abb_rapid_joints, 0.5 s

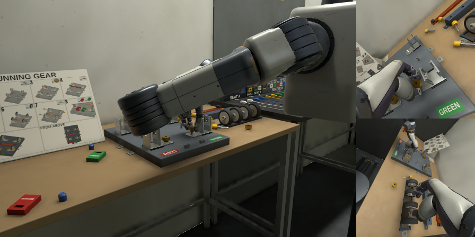R joints 92 90 -86 126 110 -61 -29, 395 -290 991, 0 0 -100, 47 88 0, 36, tips 15 21 124, 24 73 125, 6 72 125, -10 40 66, -22 39 60. L joints 59 45 -73 133 35 -89 71, 446 109 885, 0 0 -100, -99 15 0, 20, tips 15 -28 124, 24 -61 125, 6 -63 125, -10 -42 56, -22 -42 51. Torso joints 658. Base. Camera -167 830 1164, 66 -70 -25, -73 -68 -2
T_ROB_R: MoveAbsJ [91.9,89.7,-86.4,126.4,110.3,-61.0,-29.2], vmax, fine, tool0;
T_ROB_R: g_MoveTo 36.1;
T_ROB_R: Set_thumb [14.6,21.3,124.0];
T_ROB_R: Set_index [23.8,72.6,125.3];
T_ROB_R: Set_middle [6.2,72.2,125.2];
T_ROB_R: Set_ring [-10.0,40.2,65.9];
T_ROB_R: Set_little [-21.6,39.2,59.9];
T_ROB_L: MoveAbsJ [58.8,44.8,-73.3,133.2,34.6,-89.2,71.5], vmax, fine, tool0;
T_ROB_L: g_MoveTo 19.6;
T_ROB_L: Set_thumb [14.9,-27.5,124.1];
T_ROB_L: Set_index [24.1,-61.4,125.4];
T_ROB_L: Set_middle [5.8,-62.8,125.1];
T_ROB_L: Set_ring [-10.4,-42.1,56.2];
T_ROB_L: Set_little [-21.8,-41.8,50.8];
Set_torso [657.6];
Set_base [0.0,0.0,0.0];

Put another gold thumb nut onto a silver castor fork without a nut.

T_ROB_R: MoveAbsJ [91.9,89.7,-86.5,126.3,110.3,-61.0,-29.2], vmax, fine, tool0;
T_ROB_R: g_MoveTo 36.3;
T_ROB_R: Set_thumb [14.5,21.4,124.0];
T_ROB_R: Set_index [24.5,72.4,125.4];
T_ROB_R: Set_ring [-10.1,40.2,65.8];
T_ROB_R: Set_little [-21.0,39.2,59.1];
T_ROB_L: MoveAbsJ [57.4,45.0,-74.1,132.6,32.8,-88.0,71.5], vmax, fine, tool0;
T_ROB_L: g_MoveTo 4.8;
T_ROB_L: Set_thumb [16.8,-45.2,119.0];
T_ROB_L: Set_index [22.3,-51.5,122.3];
T_ROB_L: Set_middle [5.3,-55.2,122.2];
T_ROB_L: Set_ring [-10.4,-42.0,56.7];
T_ROB_L: Set_little [-21.4,-41.8,50.7];
